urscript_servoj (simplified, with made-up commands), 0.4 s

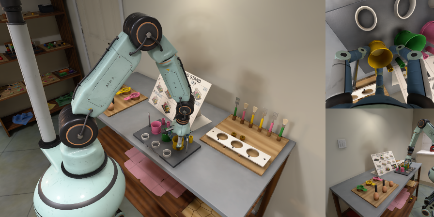R joints 21 32 122 35 26 -96, 396 -95 879, 7 21 -98, 73 66 20, 50, tips 0 -33 146, 29 16 146, -29 17 146. Torso joints 309. Base. Camera -199 -613 1596, 58 60 -55, 71 -70 -2
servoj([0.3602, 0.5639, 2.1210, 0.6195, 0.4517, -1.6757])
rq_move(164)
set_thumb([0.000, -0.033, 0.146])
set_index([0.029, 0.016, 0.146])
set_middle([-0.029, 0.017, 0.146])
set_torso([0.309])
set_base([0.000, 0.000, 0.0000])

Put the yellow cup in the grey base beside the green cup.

rq_move(155)
set_thumb([0.000, -0.036, 0.146])
set_index([0.032, 0.017, 0.147])
set_middle([-0.033, 0.019, 0.146])
